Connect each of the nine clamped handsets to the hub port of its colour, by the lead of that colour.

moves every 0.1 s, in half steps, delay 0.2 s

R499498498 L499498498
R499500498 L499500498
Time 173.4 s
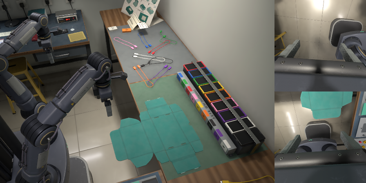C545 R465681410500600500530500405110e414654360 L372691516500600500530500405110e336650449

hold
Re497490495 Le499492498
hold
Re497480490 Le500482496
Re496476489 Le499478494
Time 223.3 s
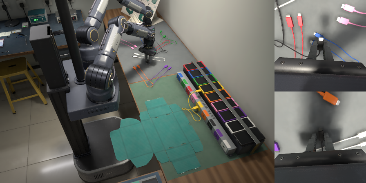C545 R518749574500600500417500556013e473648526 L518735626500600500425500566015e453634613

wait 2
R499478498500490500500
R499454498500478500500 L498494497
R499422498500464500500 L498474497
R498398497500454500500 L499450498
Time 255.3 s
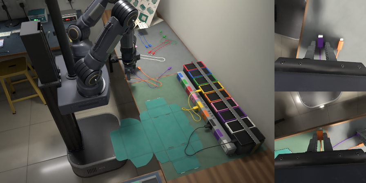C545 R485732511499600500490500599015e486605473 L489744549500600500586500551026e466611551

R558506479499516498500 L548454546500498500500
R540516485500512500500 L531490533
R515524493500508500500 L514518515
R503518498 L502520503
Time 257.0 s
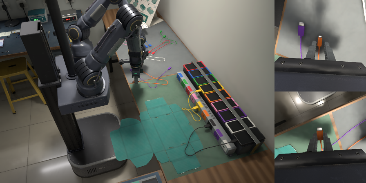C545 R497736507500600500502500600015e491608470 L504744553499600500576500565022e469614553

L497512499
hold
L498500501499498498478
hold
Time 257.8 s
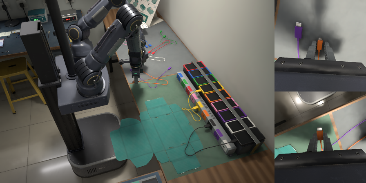C545 R497736507500600500502500600015e491608470 L504748553500600500575500566016e473618552

hold
hold
R497472499
R499442498 L497498499500502500500
R499408498 L497486499500508500500
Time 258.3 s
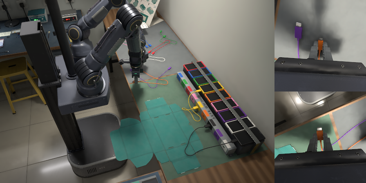C545 R497736507500600500502500600015e491608470 L504748553500600500575500566012e473618552

R500392500500506500500 L500470500500516500500e483482515
R502406499500530500500 L500446500500522500500e468466517
R502434496498554501500 L498426501500520500500e455454515
R508456493498566501500 L500410500500504500500e442446509
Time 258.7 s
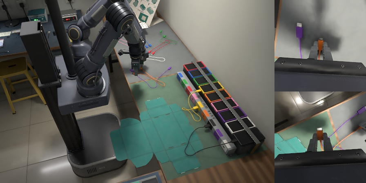C545 R497716507501600501506499600015e482601458 L504744553500600500580500560012e471616553

R511468491500568500500 L500400500500490500500
R515478486500570500500 L500398500500490500500
R518484484500570500500 L497410499500500500500
R522490482500570500500 L499430498500524500500
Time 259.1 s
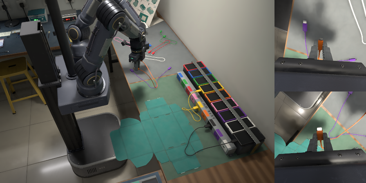C545 R499708505500600500551500586015e474597453 L504725553500600500581500558012e459605556

R524494481500570500500 L499454498500546500500
R525498480499568498500 L499468498501556502500
R525500480499570498500 L500470496500560500500
R524500481500570500500 L500472488500560500500
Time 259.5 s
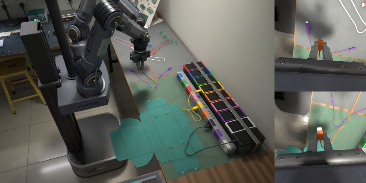C545 R505706501500600500590500544015e472596452 L504711553500600500594500535012e448598560

R522498482500570500500 L501478483500558500500
R524498481500568500500 L503486477500558500500
R523498479500570500500 L502492473500558500500
R523500479500572500500 L501496471500560500500
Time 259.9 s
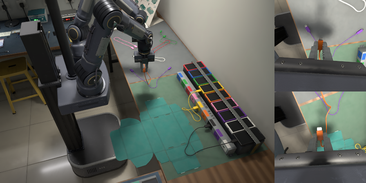C545 R509706497500600500600500500015e471596452 L505707550500600500600500497012e446597563

R524498481499570498500 L501498471500558500500
R525498480499570498500 L503498470500558500500
R524498481500568500500 L503498470500558500500
R524500481500568500500 L503498470497558499500
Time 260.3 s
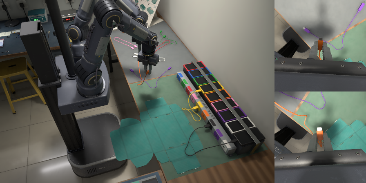C545 R515706493500600500587500450015e471595453 L506706544500600500589500455012e448598564

R524500481500570500500 L503500470497560499500
R525498480500566500500 L504500472500558500500
R528498476500560500500 L503498470500558500500
R531498474499542498500 L503498466500554500500
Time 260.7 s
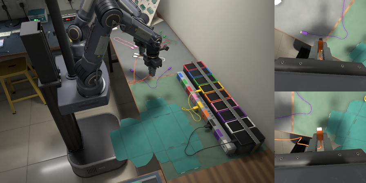C545 R520706489500600500552500415015e472596455 L507706538500600500562500422012e450600564

R528500476499520498500 L503500463500544500500
R518498484500506500500 L503500463500528500500
L504498467500512500500
L502498480
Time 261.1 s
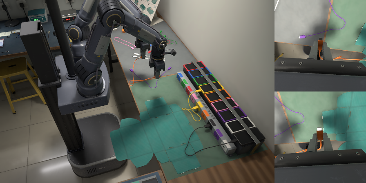C545 R527706484500600500529500404015e474596456 L508706531500600500531500405012e453601564

hold
L497498499499500498500
hold
hold
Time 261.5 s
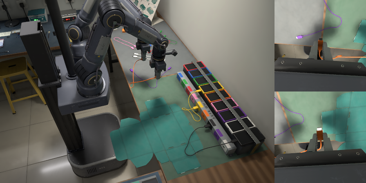C545 R527706484500600500529500404015e474597456 L509706527500600500528500404012e455602561

hold
hold
L497500502
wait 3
B501497500
B505490500
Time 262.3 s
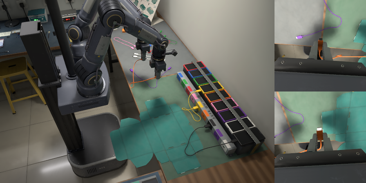C545 R527706484500600500529500404015e474597456 L508706527500600500528500404012e454602562

R499500498 B512478500
B518467500
B522457499
B526450499
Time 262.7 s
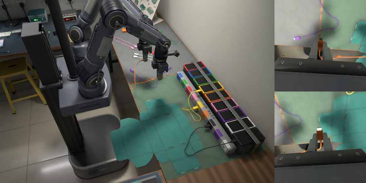C545 R531706480500600499529499404015e478597452 L513706523501600499528499404012e458602558

B528445500
B530442500
B530443499
L497498502 B529446499
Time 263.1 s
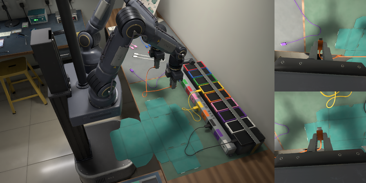C545 R549706461500600500529500404015e494597436 L530706505500600500528500404012e474602542

B525451499
L495498503500500500500 B521458500
B517466500
L498500501 B512478500
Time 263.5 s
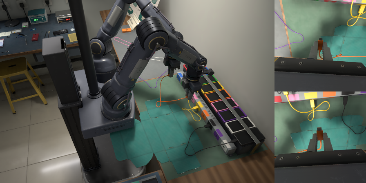C545 R566706443499600500528500404015e511597417 L548706486500600500528500404012e492602523

B506490499
hold
hold
hold
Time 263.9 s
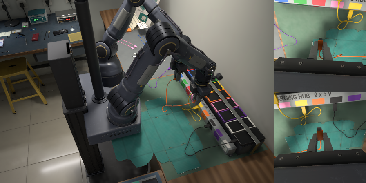C545 R573706436499600500528500404015e519597408 L554706480500600500528500404012e500602514

R501500497500502500500
hold
hold
hold
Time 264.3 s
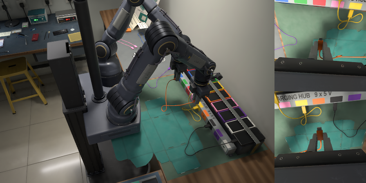C545 R573706436500600500528500404015e520597409 L554706480500600500528500404012e500602514

hold
hold
hold
R508524502 L499518498
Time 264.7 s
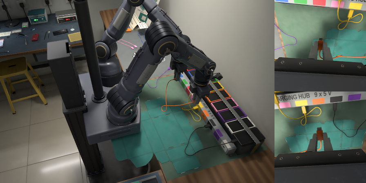C545 R573706436500600500528500404015e520597409 L554706480500600500528500404012e500602514

R516552504 L501536497
R519588505 L501542497
R516610504 L499534498
R516620504501498497500 L497520499
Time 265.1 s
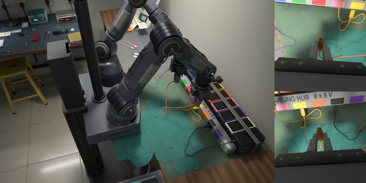C545 R575713437499600500528500404015e524599411 L555711479500600500528500404012e503603513

R520610506
R523580507
R521552508
R513524506
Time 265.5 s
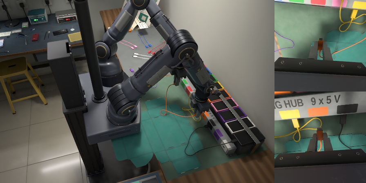C545 R579737438500600500528500404015e540611419 L555715479500600500528500404012e505605512

R504506502
hold
hold
hold
R505498501
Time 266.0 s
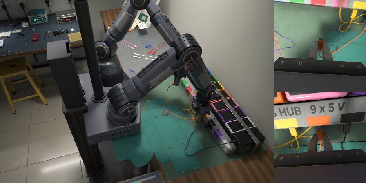C545 R582742438500600500528500404015e545616422 L555715479500600500528500404012e505605512

R512498504
R515498505
R513496506
R513496506
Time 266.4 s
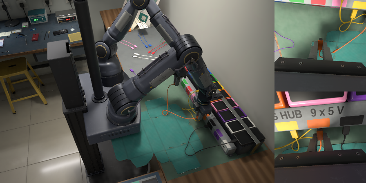C545 R584742439500600500528500404015e546617422 L555715479500600500528500404012e505605512

R519494508
R523494507
R527494510
R527494510
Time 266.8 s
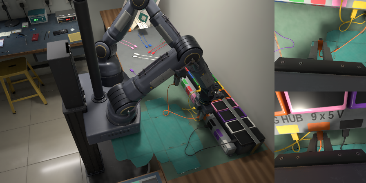C545 R585742439497600499528500404015e547619422 L554715479500600500528500404012e505605512

hold
hold
hold
R527494510
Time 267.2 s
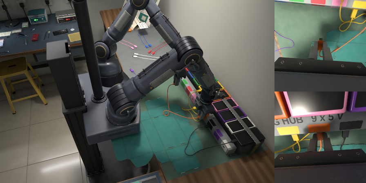C545 R586742439496600499528500404015e547619422 L554715479500600500528500404012e505605512

R528492511
hold
R527492510
hold
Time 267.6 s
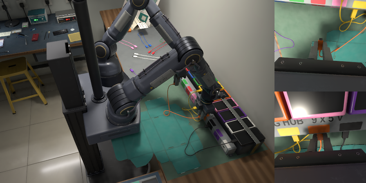C545 R586742440496600498528500404015e548620422 L554715479500600500528500404012e505605512

hold
R509496504
R496500500
R493500500
R493498500
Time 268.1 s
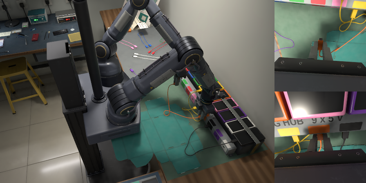C545 R587742440499600500528500404015e547618422 L555715479500600500528500404012e505605512

hold
R493498500
R493498500501500502511
hold
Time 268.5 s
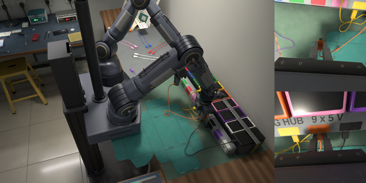C545 R587742440501600500528500404015e546618422 L555715479500600500528500404012e505605512

hold
hold
hold
hold
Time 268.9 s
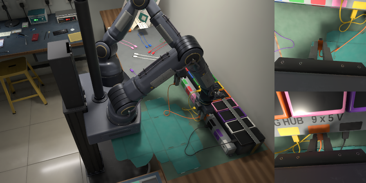C545 R586742440500600500528500404022e546618422 L555715479500600500528500404012e505605512

R498496501
R497478499
R493456492 L502498499
R481438472 L516500488
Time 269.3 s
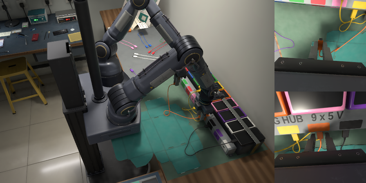C545 R586741439500600500528500404026e545617421 L555715479500600500528500404012e505605512

R467428450 L537504473
R458426434 L564508455501500497500
R454430427 L581510441
R452440428498500501500 L588514433
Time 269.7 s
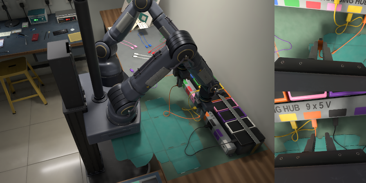C545 R581728432500600500528500404026e538609415 L560716475500600500528500404012e508607510

R455452434 L586520434
R465470446 L581534444500500496500
R476484463 L574544460
R486494480 L554544481
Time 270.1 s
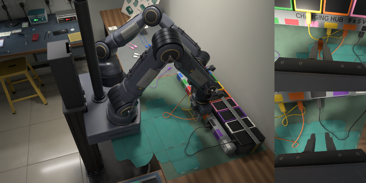C545 R571717416500600500528500404026e522599401 L581721460501600501528500404012e522624497

L532534499
L515518505
hold
hold
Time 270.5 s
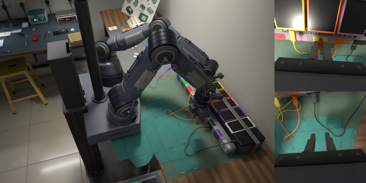C545 R570716414500600500528500404026e520598400 L589728458502600500528500404012e527633493

hold
hold
R497498502 L505498504
L513496506
L514496508
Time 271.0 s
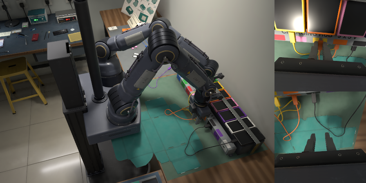C545 R570716414500600500528500404026e520598400 L590728458502600500528500404012e528634493

L513496506
L513496506
L516496507
L521496511
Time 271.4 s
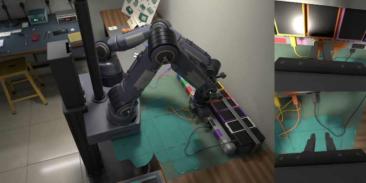C545 R570716414500600500528500404026e520598400 L592728459501600500528500404012e529636493

L524494513
hold
L523496512
hold
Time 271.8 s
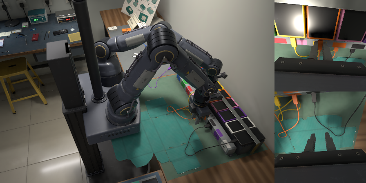C545 R569716414500600500528500404026e520598400 L593728459499600500528500404012e530639493

hold
hold
hold
L521494511
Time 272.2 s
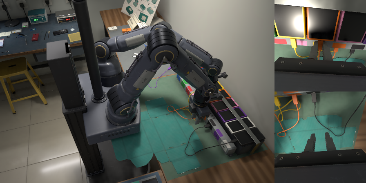C545 R569716414500600500528500404026e520598400 L593728459499600500528500404012e530639493

L523494512
hold
hold
L523494512
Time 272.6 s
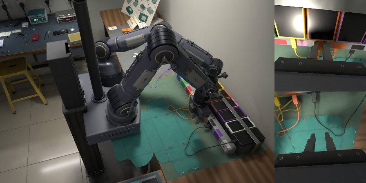C545 R569716414500600500528500404026e520598400 L594728460499600500528500404012e530639493

hold
hold
L508498505
L496500500
L490500499
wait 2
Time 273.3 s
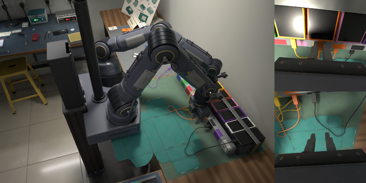C545 R570716414500600500528500404026e520598400 L594728459501600500528500404012e529638493

L496496500500500500500
hold
hold
hold
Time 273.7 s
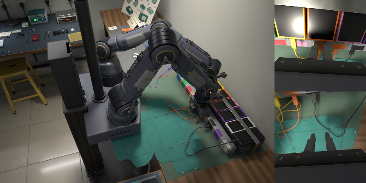C545 R570716414500600500528500404026e520598400 L594728459503600500528499404012e529636493

L496496500500500500510
hold
hold
hold
L497498502
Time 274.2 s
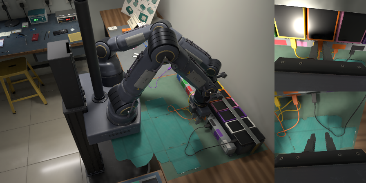C545 R570716414500600500528500404026e520598400 L594728459503600500528500404016e529636493

R489500516500494500500 L491484508
R475500536500488500500 L484464517501498502500
R458500565500478500500 L469460545501494502500
R446502589500466500500 L453470577498488501500
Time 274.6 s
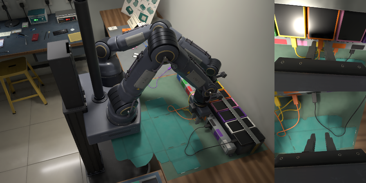C545 R568716416500600500531500405026e520598400 L593725460503600500528500404022e527633494

R437504601500458500500 L444482601498486501500
R435504605500456500500 L441488608500484500500
R434506608500456500500 L440494609500482500500
R435506605500456500500 L440496606501482502500
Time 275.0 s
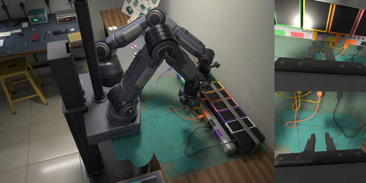C545 R559717431500600500550500413026e519596405 L585720474502600500535499406022e522623503

R435506605500456500500 L442496605501484502500
R436506604502458499500 L443496602500484500500
R436506606503456501500 L440496606498482501500
R435506605501456502500 L440498606499482503500
